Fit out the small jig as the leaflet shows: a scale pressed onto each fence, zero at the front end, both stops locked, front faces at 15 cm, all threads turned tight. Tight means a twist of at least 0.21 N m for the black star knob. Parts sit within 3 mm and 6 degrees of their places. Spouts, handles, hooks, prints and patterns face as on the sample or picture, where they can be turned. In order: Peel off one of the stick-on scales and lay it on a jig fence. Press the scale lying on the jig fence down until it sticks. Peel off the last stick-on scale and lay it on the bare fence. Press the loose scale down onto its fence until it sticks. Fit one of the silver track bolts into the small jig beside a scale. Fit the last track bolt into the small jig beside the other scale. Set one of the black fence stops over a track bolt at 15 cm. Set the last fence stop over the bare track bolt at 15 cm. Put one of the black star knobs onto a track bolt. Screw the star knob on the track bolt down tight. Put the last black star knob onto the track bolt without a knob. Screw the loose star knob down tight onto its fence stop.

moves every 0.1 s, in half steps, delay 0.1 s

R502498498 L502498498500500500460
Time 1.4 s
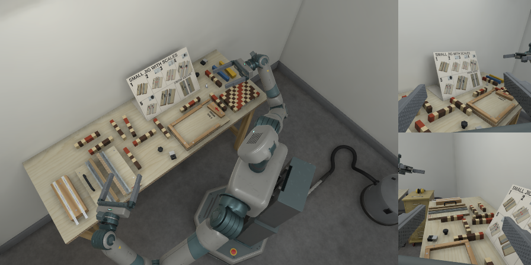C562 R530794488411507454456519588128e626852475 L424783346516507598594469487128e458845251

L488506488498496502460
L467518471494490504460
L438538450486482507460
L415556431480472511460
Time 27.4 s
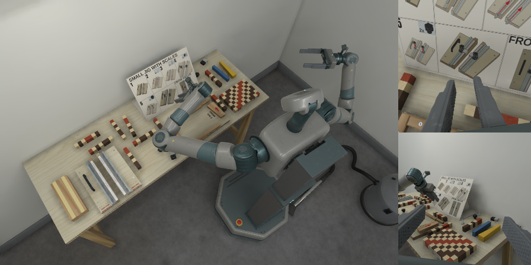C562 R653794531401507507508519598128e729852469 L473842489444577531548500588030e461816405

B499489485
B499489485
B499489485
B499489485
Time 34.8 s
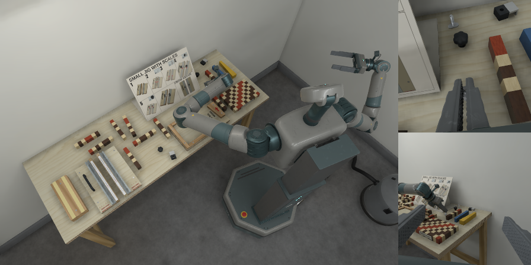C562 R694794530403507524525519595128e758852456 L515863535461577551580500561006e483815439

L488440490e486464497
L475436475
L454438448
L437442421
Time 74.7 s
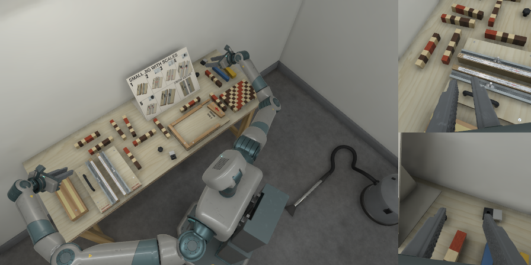C562 R519845567434564539556507582062e601819468 L347817361525576559592500461021e390768260

R509538568495510476500
R505538564495510478500
R502534558495508480500
R496524540497506484500
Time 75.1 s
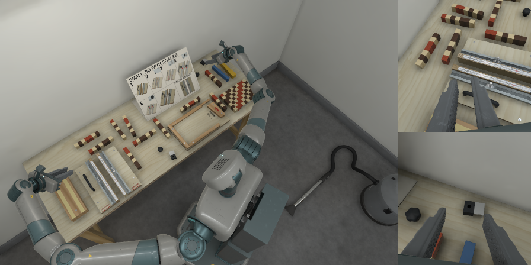C562 R520852578445573540561502579062e590814474 L347817361525576559592500461021e390768260

hold
hold
hold
hold
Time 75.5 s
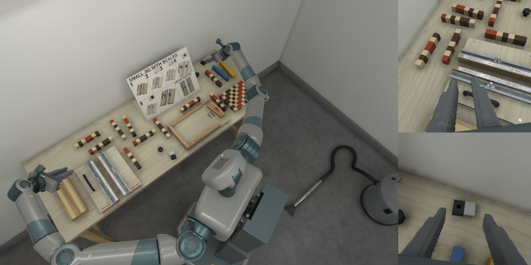C562 R519854582450577540562500578062e585813476 L347817361526576559592500461021e390768260

hold
hold
hold
L500500496
R502494494
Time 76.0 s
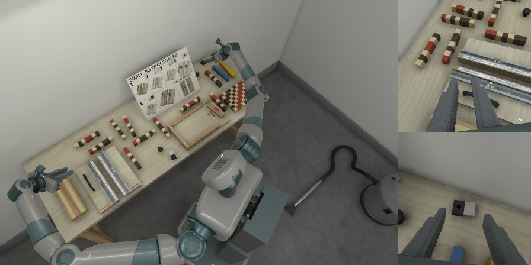C562 R519855582450577540562500578062e585813476 L347817361526576559592500461021e390768260

hold
hold
hold
hold
R490512506
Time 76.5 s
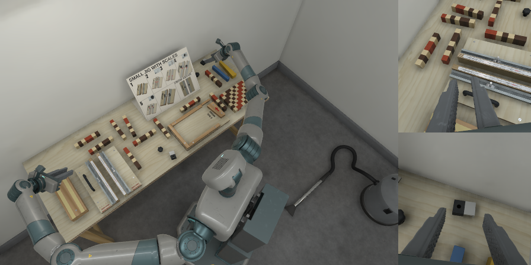C562 R520854582450577540563500578062e585813476 L347817361526576559592500461021e390768260

R479528513
R467546521500502502500
R465552525
R467546523
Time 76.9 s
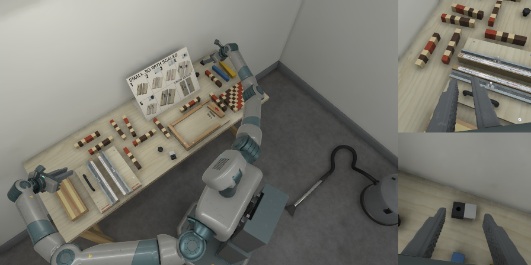C562 R516860585450577540563501578062e578815477 L347817361525576559592500461021e390768260

R473538519
R477530513
R482526511
R488516508
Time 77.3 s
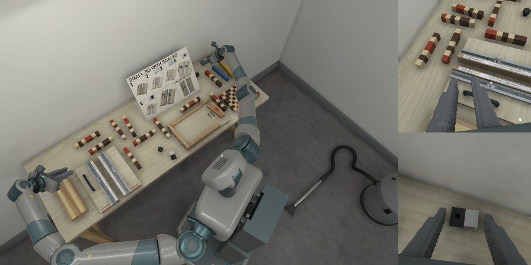C562 R512866588450576540563501578062e570816478 L347817361525576559592500461021e390768260

hold
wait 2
L502498496
hold
R500498496500500500460
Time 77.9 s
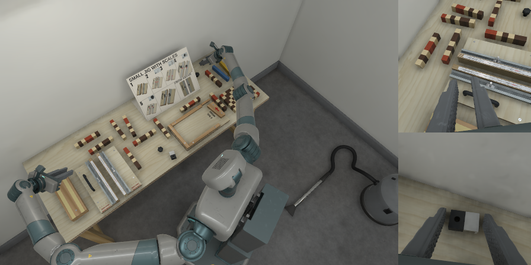C562 R511867589450576540563500578062e567815479 L347817361525576559592500461021e390768260

R500496496500500500460
R500496496500500500460
R500496496500500500490
R502492496500500500490
R502474496502500500490
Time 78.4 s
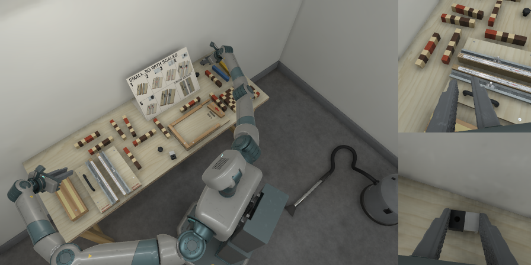C562 R511867589450577540563501578047e567815479 L347817361526576559592500461021e390768260

R502452494
R503436482
R505430466500502500500
R506432440
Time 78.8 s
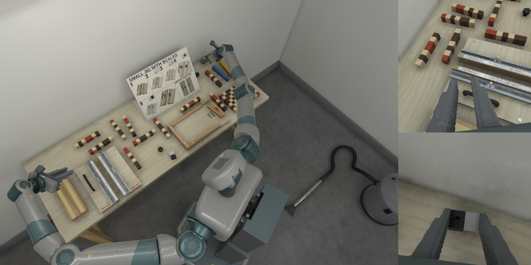C562 R511862588450576541563500577047e572814479 L347817361526576559592500461021e390768260

R509438418e623472481
R508446398e643440478
R509454384500500502500e649392480
R505460376498500502500e635342479
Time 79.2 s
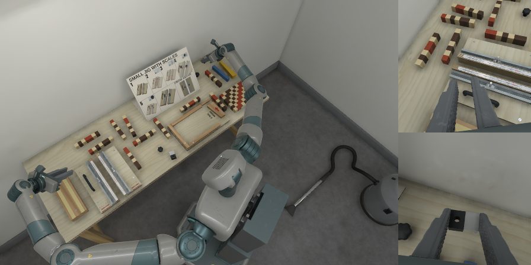C562 R513852577451576543565499576047e593807475 L347817361526576559592500461021e390768260

R501466368e607296482
R499472362496500500500e571282479
R496476356496502500500e543296474
R492476350e525332471
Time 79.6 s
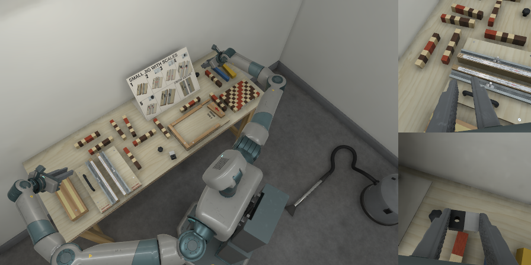C562 R512847559451576543565499576047e607775472 L347817361526576559592500461021e390768260

R480476349e515376473
R466478349496502502500
R448478354498502502500
R431480361498502502500
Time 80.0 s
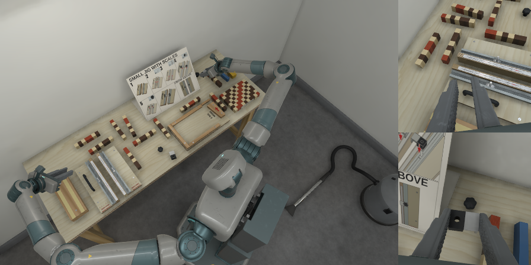C562 R509844537452577543566500575047e609759468 L347817361526576559592500461021e390768260

R421480367
R413482373500502502500
R413482378500504500500
R414484385
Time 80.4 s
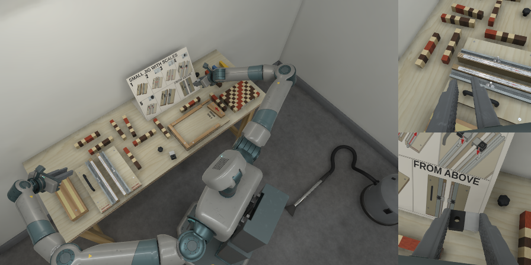C562 R497842517452577543567500574047e608769471 L347817361526576559592500461021e390768260

R418484389500504502500
R418486389500504502500
R414486385
R409486380502504500500
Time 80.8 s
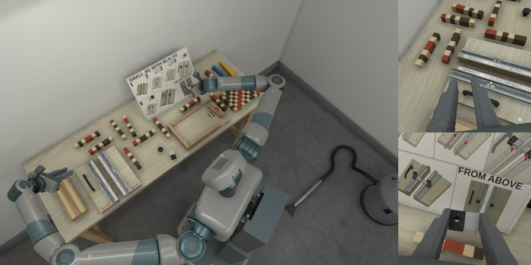C562 R484840500453577544569501573047e598802475 L347817361526576559592500461021e390768260

R405486376
R403488376502504500500
R405488376e312586497
R405490376e320544499
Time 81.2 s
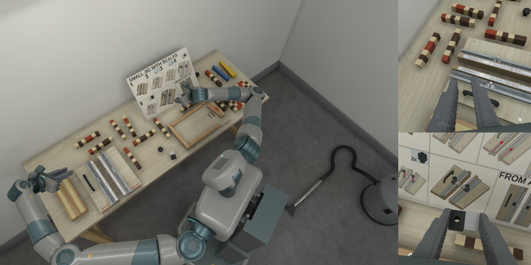C562 R469839482454576545570500571047e571823476 L347817361526576559592500461021e390768260

R407492376500502500500e328502503
R407492376e334472506
R409494376498502500500e336456500
R409494376498502500500e336444494
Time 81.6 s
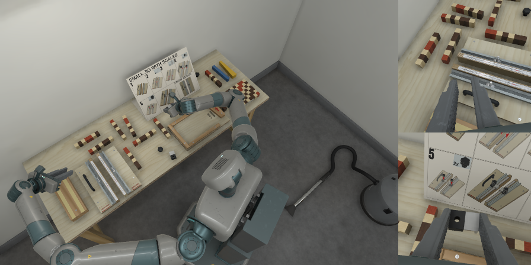C562 R455838464455576546571500570047e546822476 L347817361525576559592500461021e390768260

R409496376498504500500e334436486
R409498378e337428476
R409498378e339418466
R409498378500502500500e344416456
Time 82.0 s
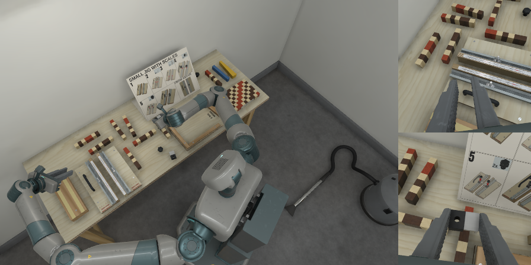C562 R440838445456577546572500569047e521812473 L347817361526576559592500461021e390768260

R409500378500502500500e346404446
R409500378e352402436
R409502378500502502500e359394426
R409502378500502502500e365392415
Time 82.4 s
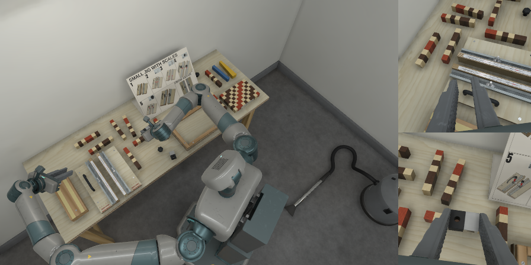C562 R426839427456576547573500568047e497797465 L347817360526576559592500461021e390768260

R409504378e372388403
R411504378498504500500e378388389 Le498504510
R411506380e389402382
R411506380498504500500e397436374
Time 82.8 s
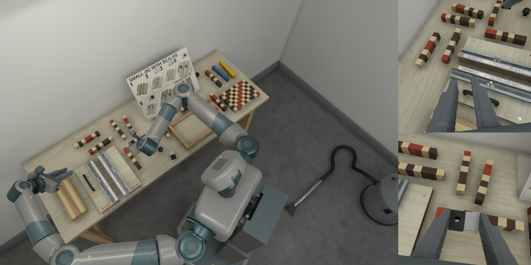C562 R411840409457576548574500567047e478780449 L347817360526576560592500461021e390768259

R411508380
R411510380500502502500
R409514380500502502500
R411516380500502502500
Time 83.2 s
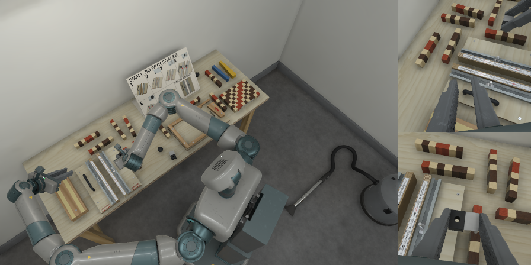C562 R397841391458577549576500565047e464777429 L347817360526576560592500461021e390768260

R411520380500502502500
R411524380500502502500
R416530387
R430534403
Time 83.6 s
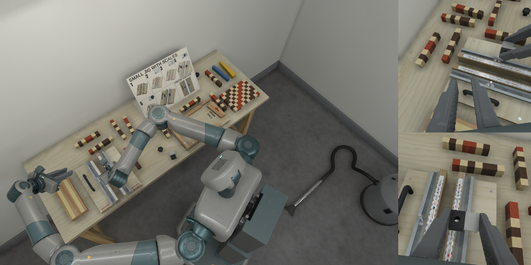C562 R383845373459577550577500564047e455781408 L347817360526576560592500461021e390768260

R449530428500500502500
R470520457
hold
hold
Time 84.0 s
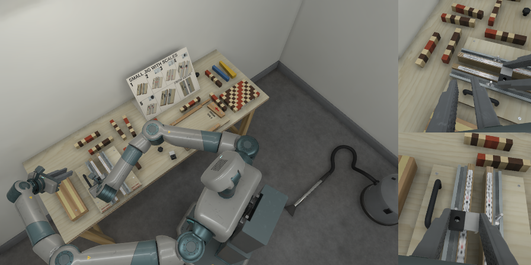C562 R374849362459576550577500563047e452785396 L347817360526576560592500461021e390768260

hold
hold
hold
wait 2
R504498504
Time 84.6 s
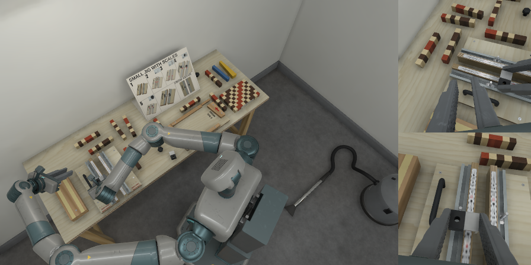C562 R374850361459576550577500563047e452785396 L347817360526576560592500461021e390768260

R506498506
hold
hold
hold
R504498500
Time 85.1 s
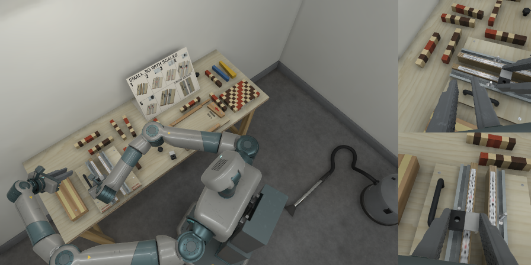C562 R374850362459576550577500563047e452785397 L347817360526576560592500461021e390768260

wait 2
R493498514
R483500525
R475504537
R473510537498500502500
R479516529
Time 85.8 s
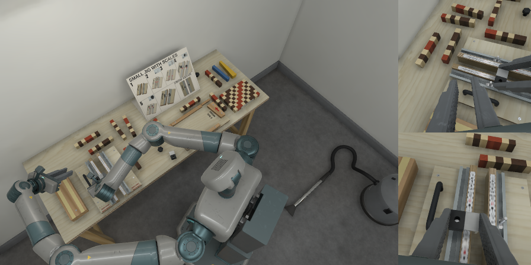C562 R372850365459576550577500563047e452786398 L347817360526576560592500461021e390768260

R489518518
R498516508
R502514504
R502510502
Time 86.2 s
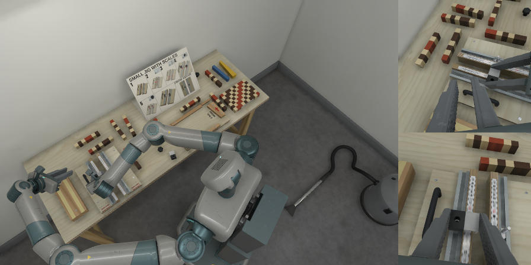C562 R369853368458576549577501563047e452787399 L347817360526576560592500461021e390768260

hold
hold
hold
hold
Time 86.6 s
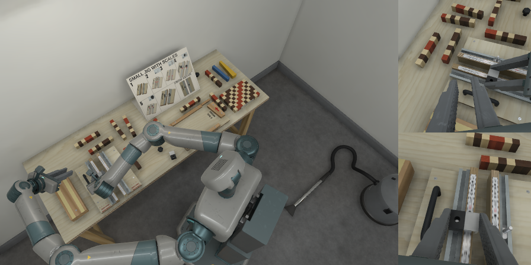C562 R369854368458576549577501563047e452788399 L347817360526576560592500461021e390768260

R504500500494500506500
R506504502490500512500
R506508502490500512500
R506508502492500510500
R504508502
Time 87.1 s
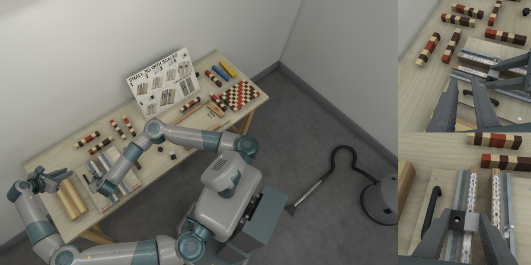C562 R369855369455576546577508563047e453789403 L347817360526576560592500461021e390768260

R504508500
R502506498
hold
R500500498
